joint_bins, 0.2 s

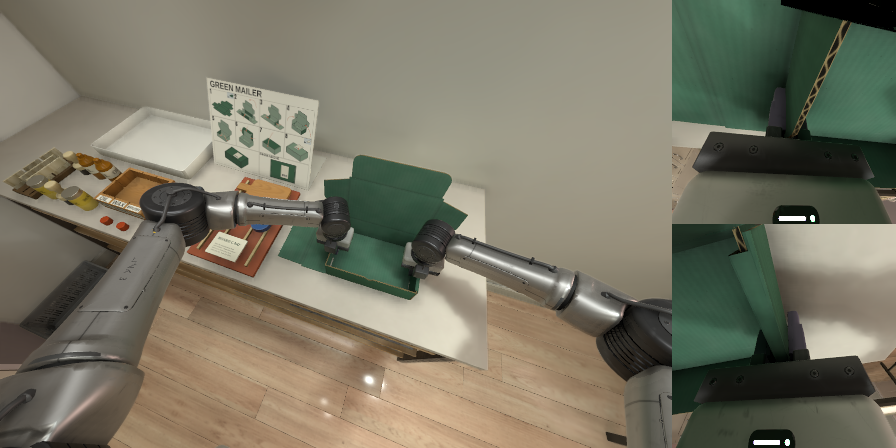R joints 81 29 -105 96 78 -76 70, 519 -127 856, 1 -8 -100, -1 -100 8, 13. L joints 75 30 -98 94 76 -76 67, 521 118 844, 0 0 -100, 0 -100 0, 2. Torso joints 417. Base. Head 18 58. Camera 227 21 1472, 51 16 -85, 31 -95 0

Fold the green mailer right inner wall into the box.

129 123 125 125 127 120 130 28 128 128 128 128 128 128 128 0 128 128 128 128 128 128
